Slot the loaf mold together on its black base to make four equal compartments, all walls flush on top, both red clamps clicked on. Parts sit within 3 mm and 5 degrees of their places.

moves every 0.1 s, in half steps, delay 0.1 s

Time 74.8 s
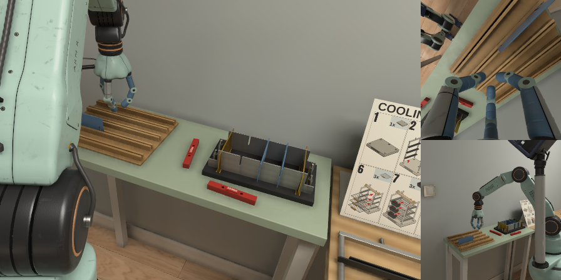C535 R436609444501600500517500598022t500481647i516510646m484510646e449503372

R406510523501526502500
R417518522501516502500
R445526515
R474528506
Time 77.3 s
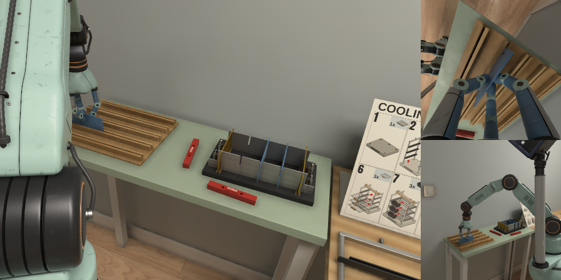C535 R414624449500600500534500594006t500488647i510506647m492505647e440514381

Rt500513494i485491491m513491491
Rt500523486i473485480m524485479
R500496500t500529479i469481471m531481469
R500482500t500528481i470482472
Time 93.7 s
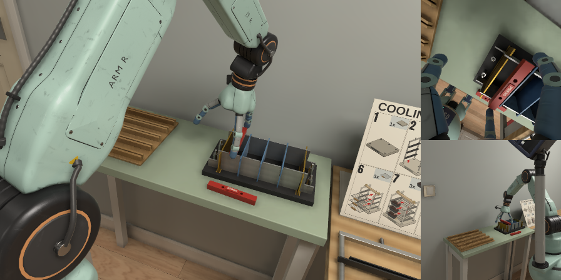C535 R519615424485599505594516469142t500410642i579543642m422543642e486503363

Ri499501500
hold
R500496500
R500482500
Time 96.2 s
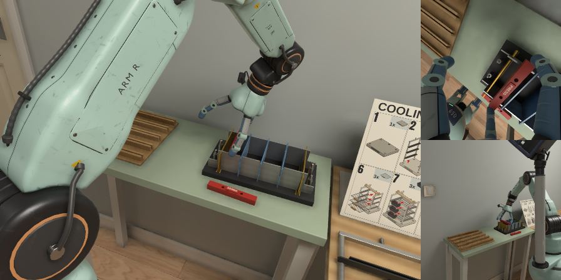C535 R519612424463592512588539471142t500423647i572540645m431539645e493507363

Rt500504500
Rt500500501i492497503m509496502
Rt500502502i487494504m514493503
Rt500505503i483491505m517491504
Rt500506502m516493504
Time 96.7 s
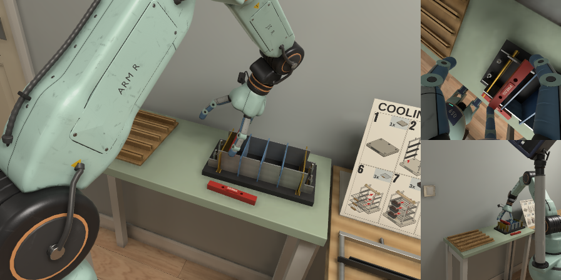C535 R519612424463592512588539471139t500426648i571538646m432536646e493507363

hold
hold
hold
hold
hold
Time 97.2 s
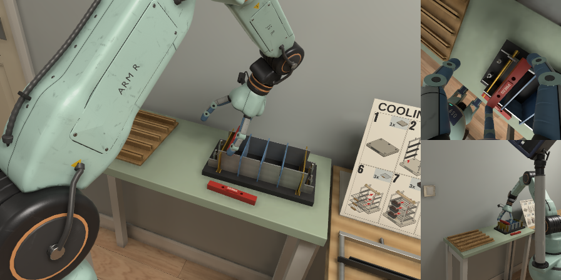C535 R519612424463592512588539471133t500431650i571535647m432533647e493507363

R502484499
R509468495
R532462488
R556464483501500497500
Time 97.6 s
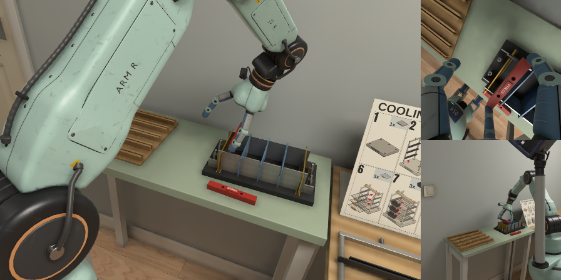C535 R522607423463592512588539471133t500431650i571535647m432533647e493505361

R578478476500500496500
R590490470498500496500m516497503
R594498468498500496500
R595500470498500496500
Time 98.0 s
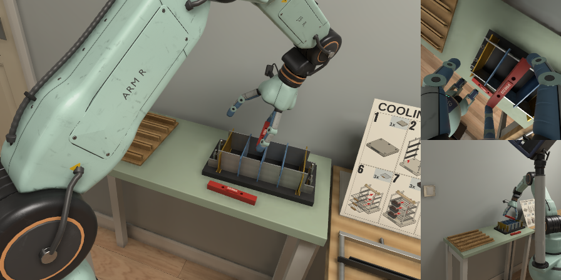C535 R541603417465593512589537471133t500431650i571535647m432533647e502509359

R594500468498500496500
R594502468498502496500
R590508470498502496500
R583518473498500496500
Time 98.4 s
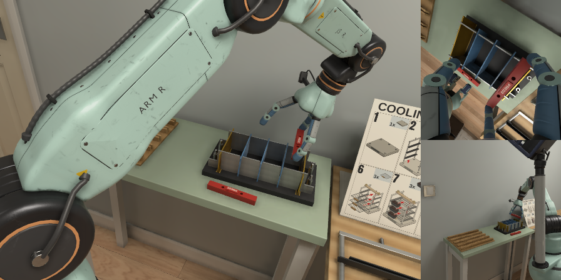C535 R561604410467594511589534470133t500431650i571535647m432533647e513518358

R558530482500500496500
R530538489
R512536496
R503532501
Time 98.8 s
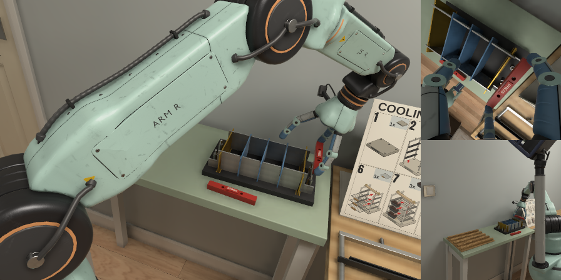C535 R570611407469594511590533470133t500431650i571535647m432533647e519526358

R496530502
R494528501
R494516501
R498504501
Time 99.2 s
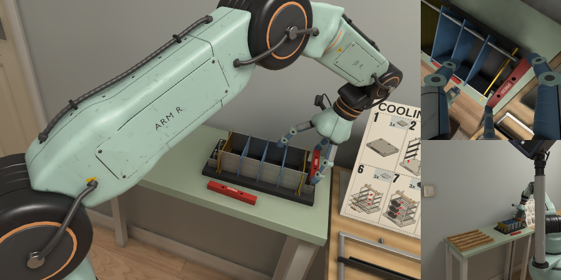C535 R569617408469594511590533470133t500431650i571535647m432533647e519527358

hold
hold
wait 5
R498500501499498498500
R496502502
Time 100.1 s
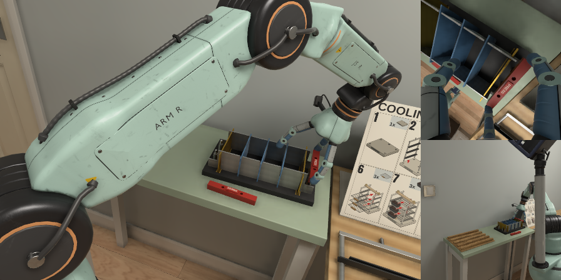C535 R569617408469595511590533470133t500431650i571535647m432533647e519527359

R496504502500498500500
R498506501
R500506500
R500508500
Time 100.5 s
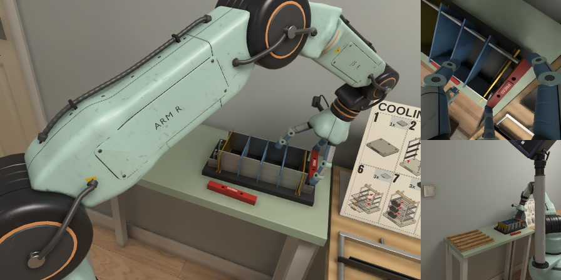C535 R569618408469595510590532472133t500431650i571534647m432533647e519527359

R500510500
R500512500
R500512500
R500510500
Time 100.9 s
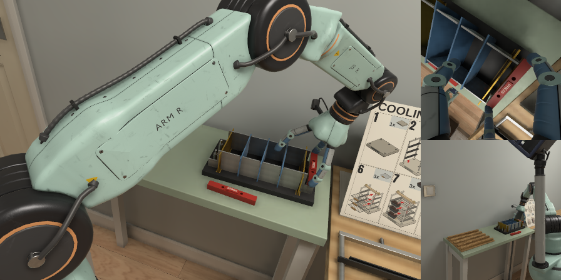C535 R569620408469595510590532472133t500431650i571534647m432533647e520528359

R500506500
hold
hold
hold
Ri485495504m514496503
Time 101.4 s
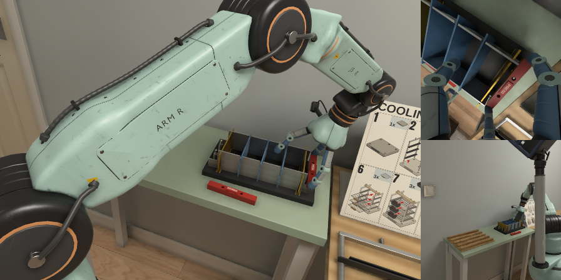C535 R569621408469595510590532471133t500431650i571534647m432533647e520528359

Rt500494498i492499502m507500502
R500498500t500486496i501505499m496506499
Rt500483494i506507497m491509497
Rt500487495i506508496m491509496
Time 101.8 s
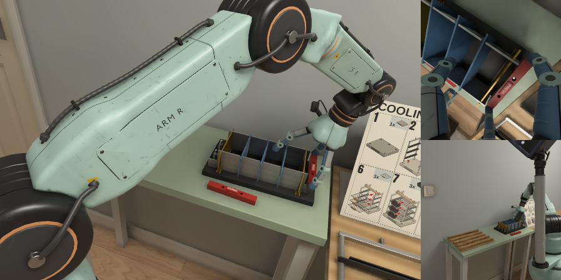C535 R569621408469595510590532472142t500418646i573538646m428538646e520528359

Ri504507497m495507497
Rt500498499i501504499
Rm501502500
hold
R500490500
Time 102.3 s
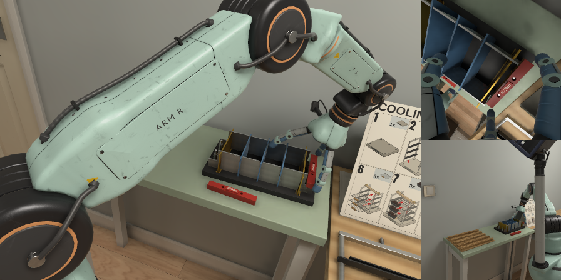C535 R569621408469595510590532471142t500412643i577544643m424544643e520528359

R500478500
R497474490501498497500
R493478477499496494500
R488490468496492488500
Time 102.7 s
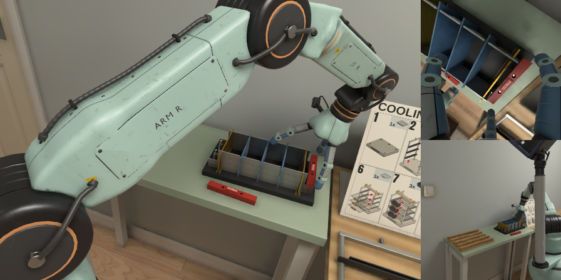C535 R568617406471595510591531472142t500412643i577544643m424544643e517523358

R486500464494490483500
R486504464493488481500
R486506464494488480500
R485506463494488480500
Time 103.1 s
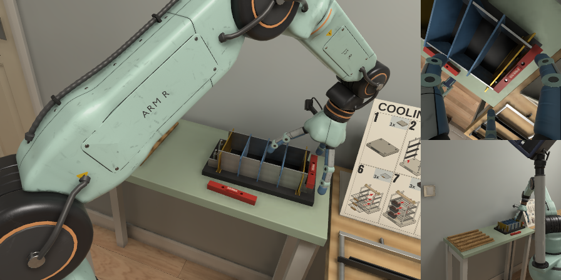C535 R566617398482598505596518479142t500412643i577544643m424544643e510514355

R485506463494488480500
R486508464495488482500
R488512468496490484500
R494516479499494489500
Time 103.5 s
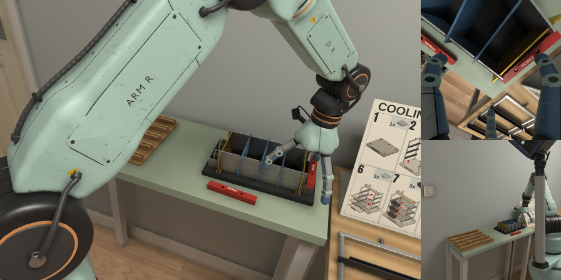C535 R563619390496600501599504487142t500412643i577544643m424544643e503506353

R497518490500498496500
R500520496
R499518498
R497516499
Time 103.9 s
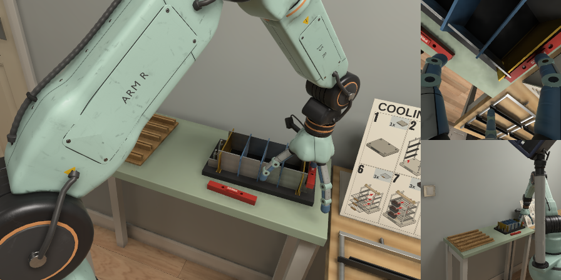C535 R563623388500600501599500489142t500412643i578545643m424544643e504506353

R497518499i498499501
R500520500i496498502
R499522498i495496503
R499522498i494496504
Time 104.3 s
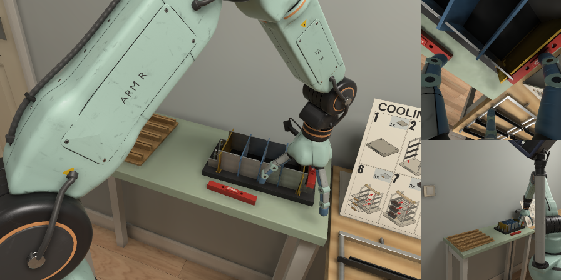C535 R562624388502600503599498489142t500412643i580546640m424544643e503506352

Ri492495505
Ri491495505
Ri490495506
R499514503i489494506
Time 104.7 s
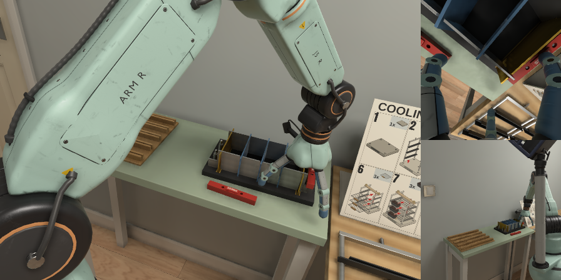C535 R562625388503600504599497489142t500412643i580546640m424544643e503506352

R499500503
R498484501t500499500i489494506m499500499
R490466498492492506500
R478452496493484504500t500498499i494497503m498501499
